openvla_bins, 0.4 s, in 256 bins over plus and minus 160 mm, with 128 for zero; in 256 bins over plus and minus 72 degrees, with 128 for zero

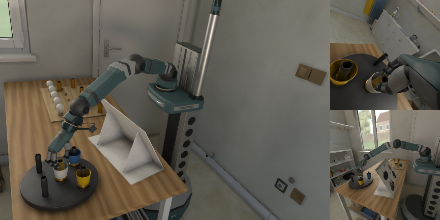R -420 211 990, -14 89 44, -54 31 -79, 22, tips 15 25 125, 21 62 125, 4 62 125. Base. Camera 796, 14 -88 -44

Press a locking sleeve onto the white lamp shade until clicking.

129 124 126 128 128 128 19 128 128 128 128 128 128 128 128 128 128 128 128
